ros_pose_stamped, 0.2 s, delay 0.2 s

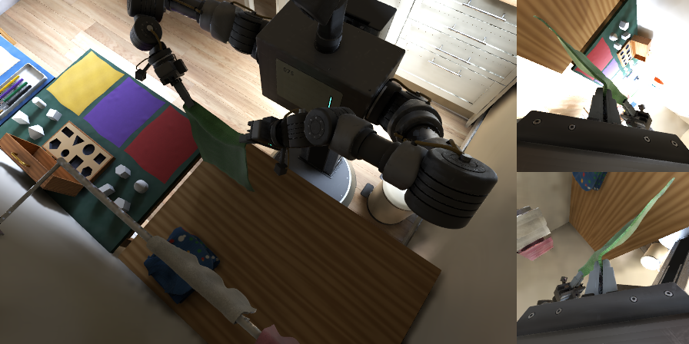R 358 -256 1204, 23 72 -65, -47 -50 -72, 3. L 360 -48 1204, 22 -73 -65, 46 -51 73, 3. Base. Camera 618 267 1949, -25 -28 -93, -60 79 -8
right_pose: {position: {x: 0.3577, y: -0.2558, z: 1.2039}, orientation: {x: -0.867, y: 0.274, z: -0.001, w: 0.417}}
right_gripper: {position: 0.0029}
left_pose: {position: {x: 0.3596, y: -0.0476, z: 1.2039}, orientation: {x: 0.869, y: 0.265, z: -0.001, w: 0.418}}
left_gripper: {position: 0.0031}
base: {forward: 0.0000, left: 0.0000, turn_left: 0.000}

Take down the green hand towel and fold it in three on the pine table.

right_pose: {position: {x: 0.3579, y: -0.2556, z: 1.2040}, orientation: {x: -0.867, y: 0.275, z: -0.001, w: 0.417}}
right_gripper: {position: 0.0001}
left_pose: {position: {x: 0.3596, y: -0.0475, z: 1.2040}, orientation: {x: 0.869, y: 0.265, z: -0.001, w: 0.417}}
left_gripper: {position: 0.0025}
